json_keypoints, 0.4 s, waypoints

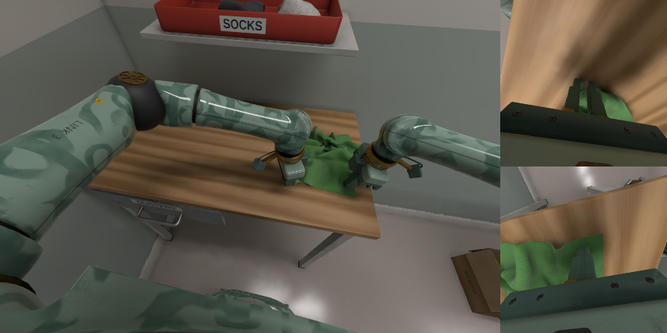R 500 -214 815, 0 13 -99, -100 -1 0, 0. L 480 -34 814, 4 -10 -99, 93 37 0, 13. Base. Head 11 54. Camera 163 14 1301, 57 12 -81, 20 -98 0
{"right": {"points": [500.4, -229.7, 933.8, 510.3, -213.6, 814.9, 490.3, -213.8, 814.9]}, "left": {"points": [475.4, -21.5, 933.2, 495.3, -28.0, 813.9, 464.9, -40.2, 814.0]}, "base": [0.0, 0.0, 0.000], "head": [0.199, 0.949]}

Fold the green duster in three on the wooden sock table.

{"right": {"points": [486.2, -226.4, 931.7, 495.5, -210.3, 812.7, 475.5, -210.4, 812.8]}, "left": {"points": [459.7, -0.1, 929.8, 479.5, -2.9, 810.3, 450.9, -19.0, 810.5]}, "base": [0.1, 0.1, 0.000]}
